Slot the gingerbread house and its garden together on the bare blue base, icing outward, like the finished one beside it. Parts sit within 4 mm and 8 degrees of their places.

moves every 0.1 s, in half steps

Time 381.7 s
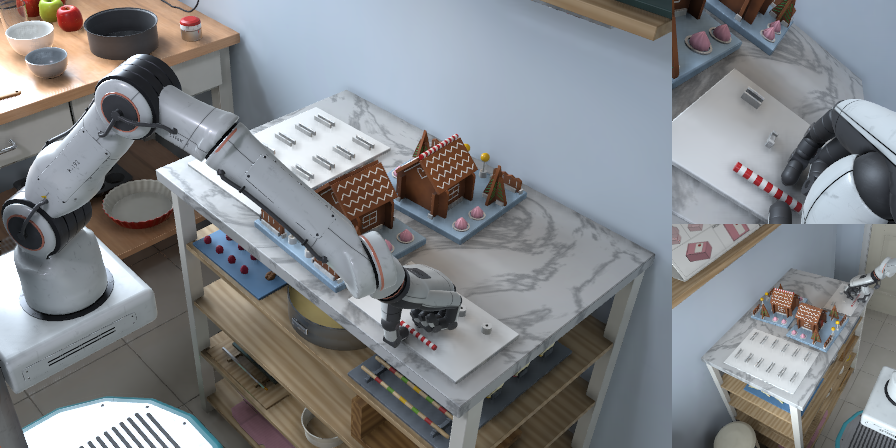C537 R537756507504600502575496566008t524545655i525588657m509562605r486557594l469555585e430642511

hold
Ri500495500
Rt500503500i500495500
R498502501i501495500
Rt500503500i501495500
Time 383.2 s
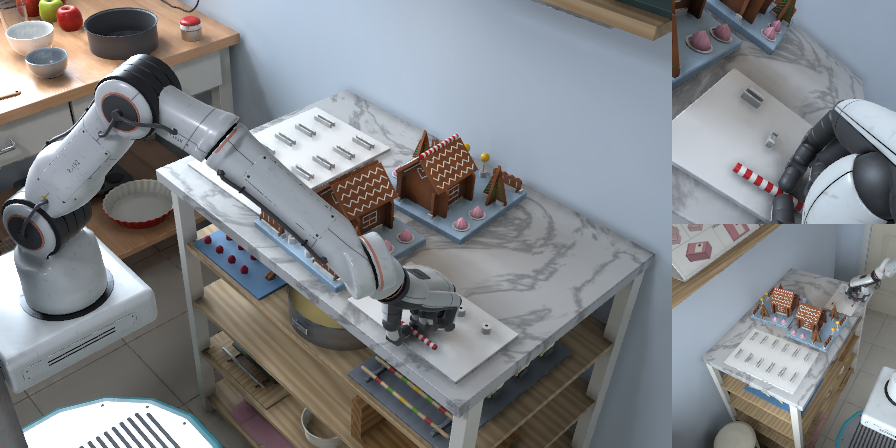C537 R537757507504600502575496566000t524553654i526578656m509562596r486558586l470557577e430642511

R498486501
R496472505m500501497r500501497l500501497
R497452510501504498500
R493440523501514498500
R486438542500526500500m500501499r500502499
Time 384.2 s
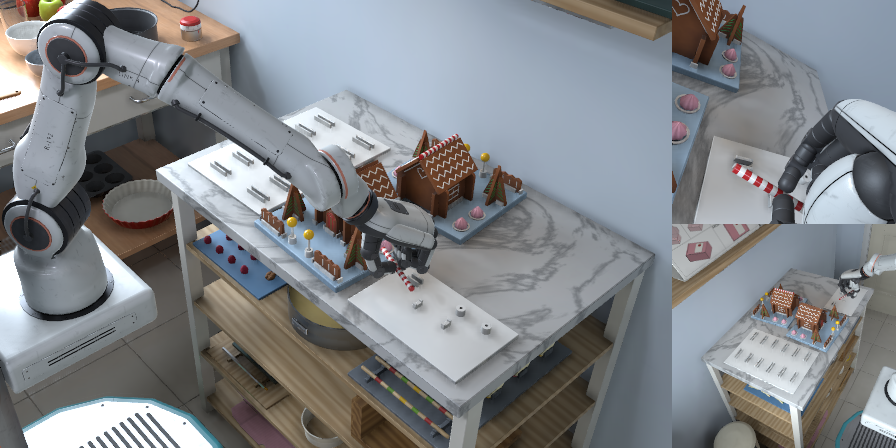C537 R531736526505600502595495530000t524553654i526578656m509564592r486560581l469559574e408627525

R484482547498526499500
R486484542500524500500
R487486536500522500500
R488488532500518500500
R489490530502516501500
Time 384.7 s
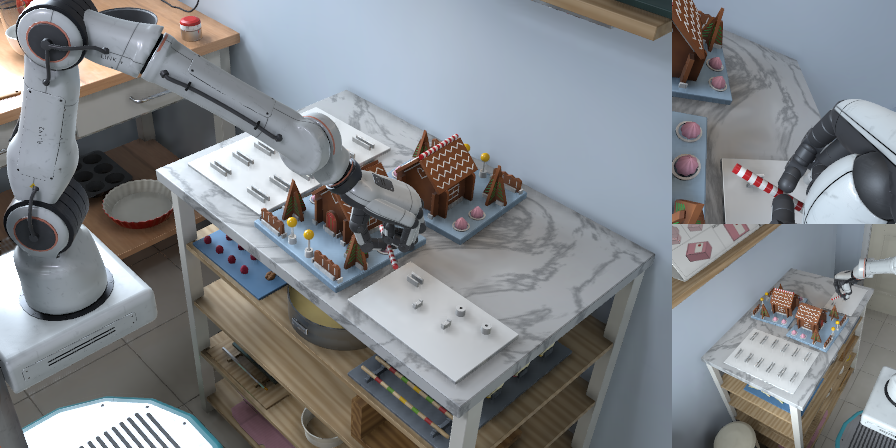C537 R527732537506600500599494511000t524553654i526578656m509564592r486560581l469559574e399624531

R489490530501518502500
R491490531499518502500
R491488531500518500500
R489488530500518500500
R488490534500520500500
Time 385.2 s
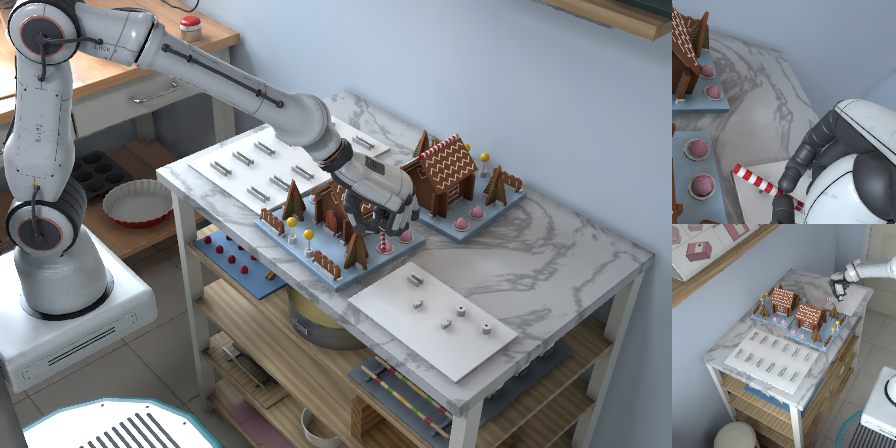C537 R524730545505600500600495493000t524553654i526578656m509564592r486560581l469559574e395623533

R487488538500522500500
R484484545500526500500
R482482553499530502500
R483482558499534502500
R482480561500536500500
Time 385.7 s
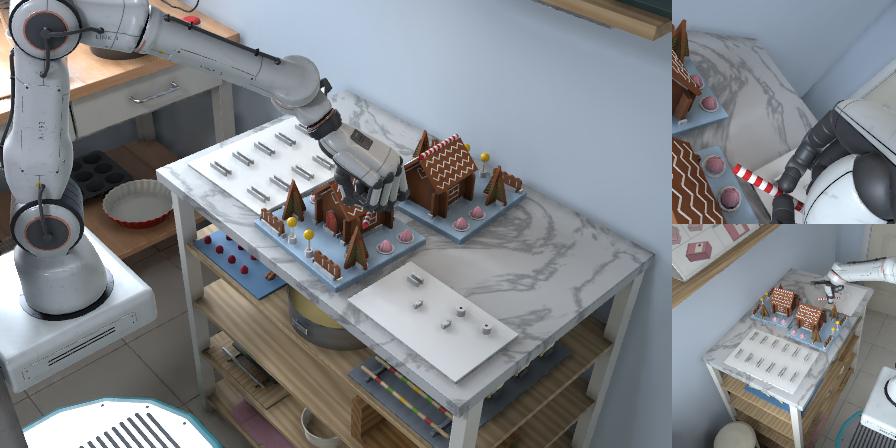C537 R520726558505600500595496469000t524553654i526578656m509564592r486560581l469559574e393623536

R481480563500536500500
R479480565499536502500
R479482563499536502500
R479482563499538502500
R480484561501536502500
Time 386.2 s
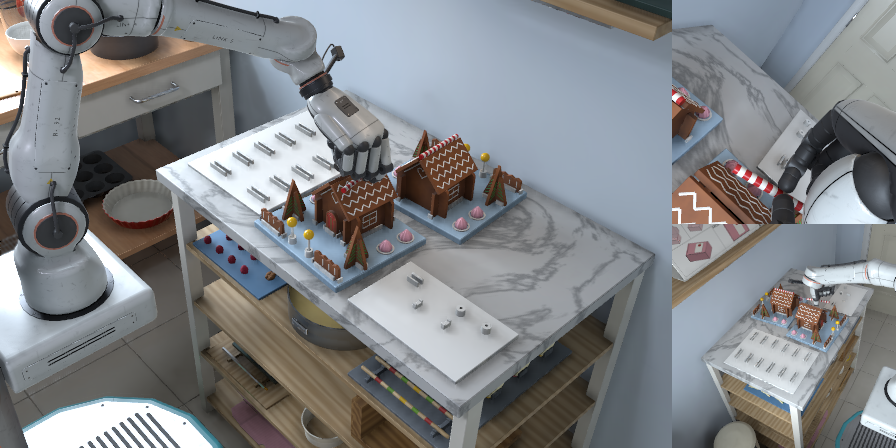C537 R514720576505600498576495435000t524553654i526578656m509564592r486560581l469559574e398625544

R482490555501532504500
R485498544501526504500
R490508528499516502500
R494510515501508502500
hold
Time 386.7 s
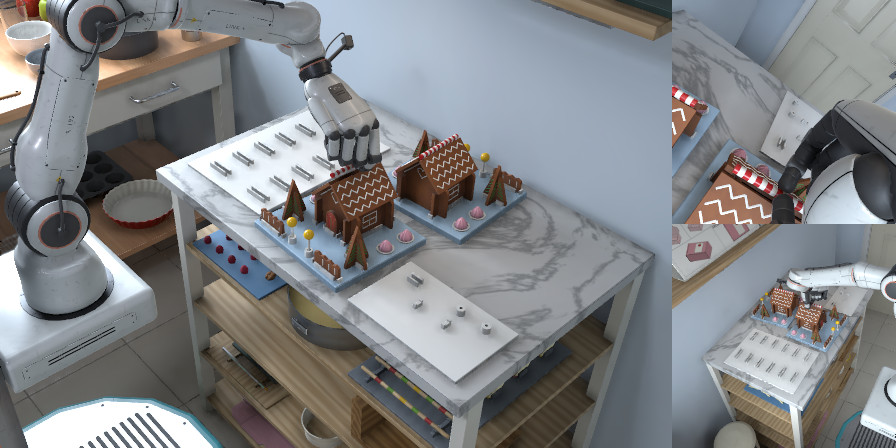C537 R511721585504600497564495423000t524553654i526578656m509564592r486560581l469559574e404628551

hold
R499500498
hold
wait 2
R499498496
hold
